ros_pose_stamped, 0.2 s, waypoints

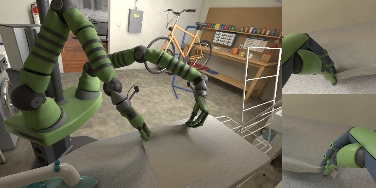R 583 -153 928, 38 28 -88, 66 -75 5, 0, tips 13 35 146, 24 47 145, 6 50 143. L 775 13 929, -32 -34 -88, -66 75 -5, 1, tips 14 -29 146, 22 -45 144, 6 -47 144. Camera 647 -620 1371, -20 86 -46, 95 28 12
right_pose: {position: {x: 0.5827, y: -0.1529, z: 0.9282}, orientation: {x: -0.905, y: -0.349, z: -0.235, w: 0.066}}
right_gripper: {position: 0.0000}
right_thumb: {thumb_x: 0.0131, thumb_y: 0.0347, thumb_z: 0.1456}
right_index: {index_x: 0.0240, index_y: 0.0469, index_z: 0.1445}
right_middle: {middle_x: 0.0056, middle_y: 0.0499, middle_z: 0.1432}
left_pose: {position: {x: 0.7747, y: 0.0130, z: 0.9294}, orientation: {x: 0.339, y: -0.909, z: 0.107, w: 0.218}}
left_gripper: {position: 0.0014}
left_thumb: {thumb_x: 0.0143, thumb_y: -0.0294, thumb_z: 0.1462}
left_index: {index_x: 0.0220, index_y: -0.0450, index_z: 0.1441}
left_middle: {middle_x: 0.0063, middle_y: -0.0465, middle_z: 0.1439}

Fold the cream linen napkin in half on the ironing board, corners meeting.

right_pose: {position: {x: 0.5808, y: -0.1521, z: 0.9415}, orientation: {x: -0.905, y: -0.349, z: -0.235, w: 0.066}}
right_thumb: {thumb_x: 0.0151, thumb_y: 0.0409, thumb_z: 0.1457}
right_index: {index_x: 0.0221, index_y: 0.0407, index_z: 0.1424}
right_middle: {middle_x: 0.0055, middle_y: 0.0478, middle_z: 0.1432}
left_pose: {position: {x: 0.7733, y: 0.0153, z: 0.9425}, orientation: {x: 0.340, y: -0.909, z: 0.107, w: 0.218}}
left_gripper: {position: 0.0000}
left_thumb: {thumb_x: 0.0163, thumb_y: -0.0464, thumb_z: 0.1452}
left_index: {index_x: 0.0198, index_y: -0.0341, index_z: 0.1391}
left_middle: {middle_x: 0.0057, middle_y: -0.0404, middle_z: 0.1407}
